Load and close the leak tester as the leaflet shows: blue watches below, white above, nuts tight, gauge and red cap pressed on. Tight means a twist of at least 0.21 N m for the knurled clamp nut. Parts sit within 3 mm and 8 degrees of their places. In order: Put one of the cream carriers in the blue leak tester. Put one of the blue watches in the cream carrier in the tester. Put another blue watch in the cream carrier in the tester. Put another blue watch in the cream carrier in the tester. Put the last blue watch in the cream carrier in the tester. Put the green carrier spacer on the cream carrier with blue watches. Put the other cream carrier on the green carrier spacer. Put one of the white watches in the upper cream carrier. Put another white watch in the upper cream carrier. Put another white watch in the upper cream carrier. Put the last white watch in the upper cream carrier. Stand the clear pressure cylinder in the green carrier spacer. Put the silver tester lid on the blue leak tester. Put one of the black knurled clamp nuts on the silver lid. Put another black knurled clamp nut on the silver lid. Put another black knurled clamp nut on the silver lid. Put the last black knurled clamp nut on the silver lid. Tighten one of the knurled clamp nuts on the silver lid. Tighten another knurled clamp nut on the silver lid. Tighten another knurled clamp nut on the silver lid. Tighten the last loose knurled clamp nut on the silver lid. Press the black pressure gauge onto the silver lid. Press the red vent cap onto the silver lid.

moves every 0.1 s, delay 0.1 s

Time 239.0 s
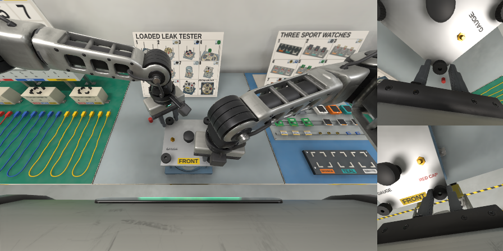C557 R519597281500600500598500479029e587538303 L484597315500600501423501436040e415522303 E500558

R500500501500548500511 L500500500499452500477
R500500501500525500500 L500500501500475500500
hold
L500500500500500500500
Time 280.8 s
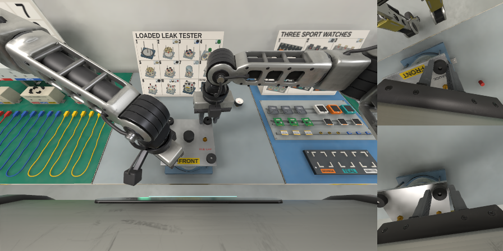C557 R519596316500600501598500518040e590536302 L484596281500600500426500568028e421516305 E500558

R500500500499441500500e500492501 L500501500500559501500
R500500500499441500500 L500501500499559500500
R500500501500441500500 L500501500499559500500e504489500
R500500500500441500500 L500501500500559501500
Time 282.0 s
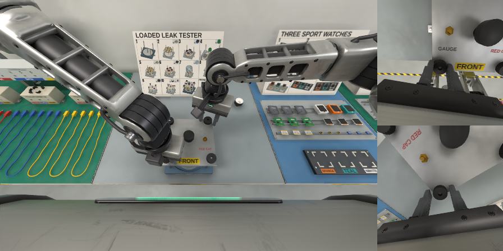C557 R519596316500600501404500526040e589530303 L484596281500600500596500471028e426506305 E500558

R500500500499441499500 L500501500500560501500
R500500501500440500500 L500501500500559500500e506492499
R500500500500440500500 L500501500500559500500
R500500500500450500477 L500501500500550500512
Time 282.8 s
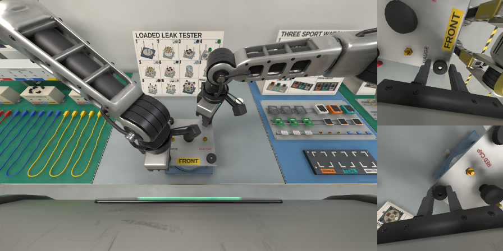C557 R519596316500600500445500416028e589527303 L484596280500600500502500400040e428502304 E500558

R501500501500533500500 L500499500500467500500
R501500501500552500500 L500500500500449500500e497504501
R501500501500559500500 L500501500500442500500
R501500501500560500500 L500500500500441500500
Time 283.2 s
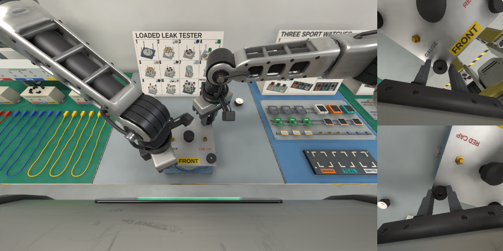C557 R519596316500600500410500457028e589528303 L484596280500600500553500415040e428503304 E500558

R501500501500560500500 L500500500500441500500e498506500
R501500501500560500500e500500500 L501500500500441500500
R501500501500561500500 L501500500500440500500
R501500501501561500500 L500500500500440500500
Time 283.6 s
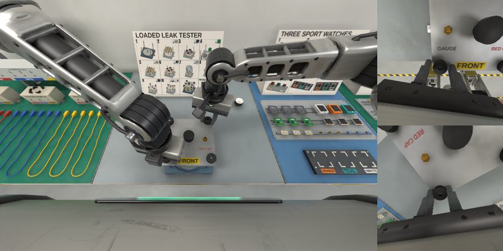C557 R519596316500600500410500543028e589529303 L484596280500600500599500489040e426505305 E500558

R501500501501560500500 L500500500500441500500
R501500501501560500500 L500500500501441500500e497506501
R501500501501561500500 L500500500501441500500
R501500501501560500500 L500500500500441500500
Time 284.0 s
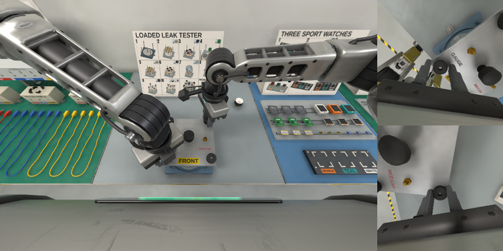C557 R519596316500600500478500598028e589531303 L484596280500600500570500571040e424509305 E500558

R501500501501559500500 L500500500500441500500e498508500
R501500501501560500500 L500501500500441500500
R501500501501560500500 L501500500500441500500
R501500500501559500500 L500500500500440500500e497506500
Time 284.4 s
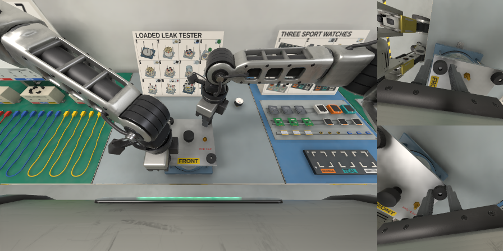C557 R518596316500600500563500577028e589533303 L484596280500600500488500599040e422513305 E500558

R501500500501559500500 L500500500501440500500
R501500500500560500500 L500500500501441500500
R501500500500560500500e499502500 L500500500500441500500
R501500500500559500500 L500500500500441500500e497507500
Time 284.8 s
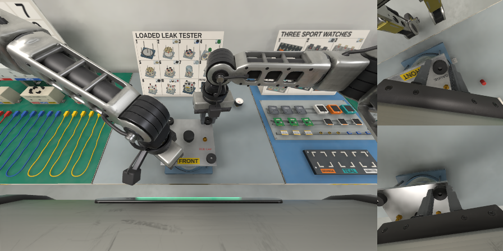C557 R519596316500600500600500498028e590536302 L484596280500600500415500552040e421517305 E500558

R501500500500559500500 L500500500500441500500
R501500500500559500500 L501500500500441500500
R501500500500560500500 L500501500500440501500e498509500
R501500500500550500500 L500500500500450500500
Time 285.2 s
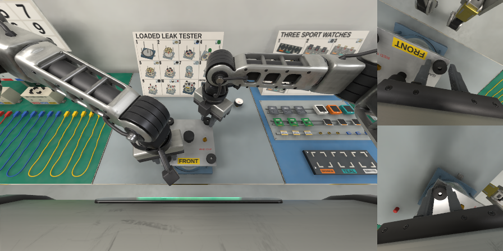C557 R519597316500600500561500421028e589538302 L484597280500600500406500466040e419522305 E500558

R501500500500527500500 L501500500500473500500
hold
hold
L500500500
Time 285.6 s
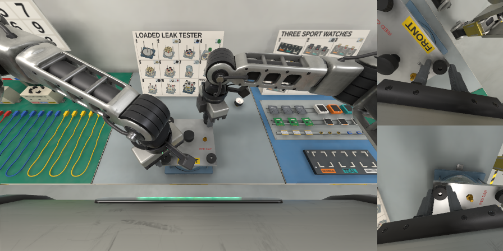C557 R519596316500600500530500405028e589540301 L484596280500600499424500435040e418523305 E500558

R501500500500500500512 L500500500500500500477
hold
R500500500
hold
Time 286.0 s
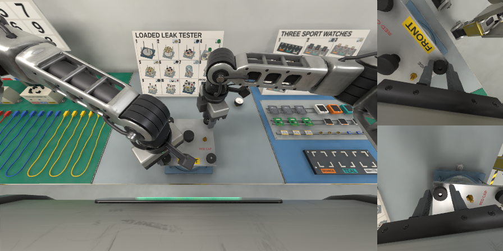C557 R519596316500600500530500404040e590540301 L484596280500600499424500435028e418523305 E500558

R499500500500490500500 L500500500500510500500
R499500500500467500500 L500500500500533500500
R500500500500449500500 L500500500500551500500e504490501
R500500500500442500500 L500500500500558500500
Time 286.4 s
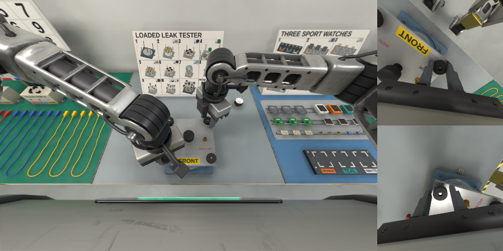C557 R519596316500600500559500419040e589539302 L484596280500600500407500464028e419522305 E500558

R500500500500441500500 L500500500500559500500
R500500500500441500500 L500500500500559500500e503489501
R500500500500441500500 L500500500500559500500
R500500500500440500500 L500500500500559500500
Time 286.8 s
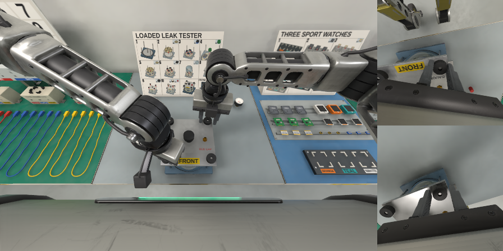C557 R519597316500600500600500495040e589537302 L484597280500600500413500550028e420518305 E500558

R500500500500440500500 L500500500500560500500e504490500
R500499500500441500500 L500500500499560500500
R500500500500441500500e499490502 L500500500499559500500
R500500500500441500500 L500500500500559500500
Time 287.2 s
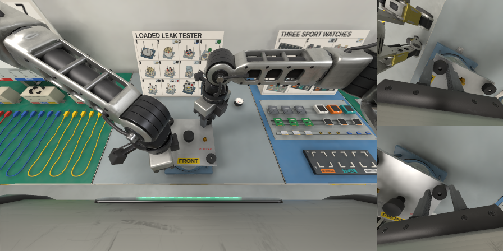C557 R519596316500600500566500575040e589535302 L484597280500600500485500599028e422514305 E500558

R500500500500441500500 L500500500499559500500e504490500
R500500500500441500500 L500500500499559500500
R500500500500441500500 L500500500499560500500
R500500500500441500500 L500500500499560500500e505491499
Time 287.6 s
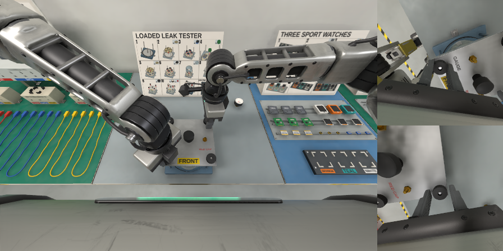C557 R519597316500600500482500598040e589531303 L484597281500600500568500574028e424511305 E500558

R500500500500440500500 L500500500499559500500
R500500500500440500500 L500500500500559501500
R500500500500441499500 L500500500500559501500
R500500500500441499500 L500500500499559501500e506491499
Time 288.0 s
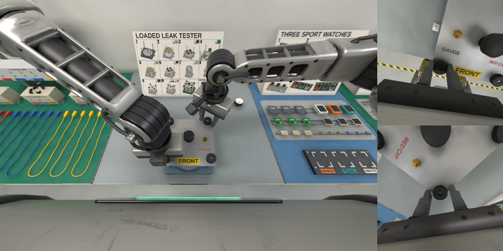C557 R519597316500600501412500547040e589530303 L484597280500600500600500493028e425507305 E500558

R500500500500441500500 L500500500499560501500
R500500501500441500500 L500500500500560501500
R500500501500441499500 L500500500500559500500e506492499
R500500500500441499500 L500500500500559500500
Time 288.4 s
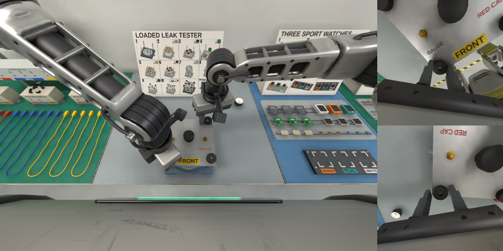C557 R519596316500600501408500460040e589528303 L484597280500600500556500417028e427504305 E500558

R500500499500450500477 L500500500500550500512
R500500500500473500500 L500500500500527500500
R501500500500492500500 L500500500500508500500
hold
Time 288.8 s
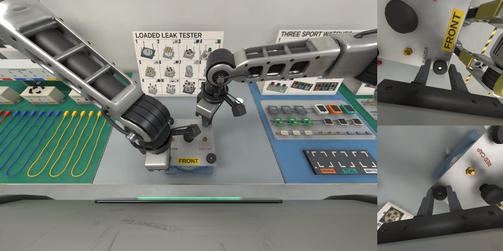C557 R519596316500600501445500417028e588527304 L484597280500600500502500400040e429502304 E500558

R501500501500509500500 L500500500500491500500
R501500501500533500500e499498500 L500500500500468500500e499501500
R501500501500552500500 L500500500500448500500
R501500501500559500500 L500500500500441500500
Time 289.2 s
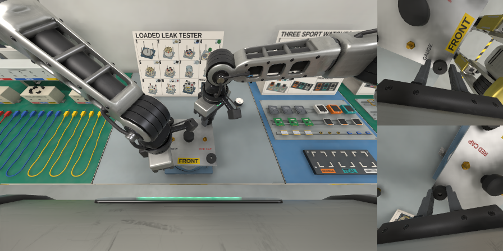C557 R519596316500600501421500438028e588527304 L484597280500600500533500406040e428502304 E500558

R501500501500560500500 L500500500500441500500
R501500501500560500500 L500500500500441501500e498506501
R501500501500561501500 L500500500500441501500
R501500501500561501500 L501500500501441500500
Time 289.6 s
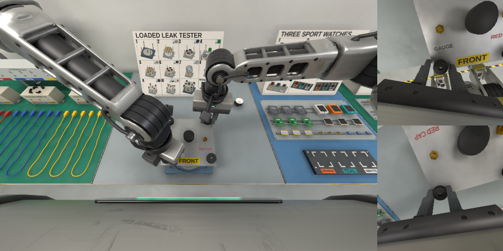C557 R519596316500600500402500522028e589529303 L484597280499600499595500467040e427505305 E500558

R501500501500560500500 L500500500501440500500e496507501
R501500501501560500500 L500500500500440500500
R501500501501561501500e501502499 L500500501500441500500
R501500501501561501500 L500500500501441500500
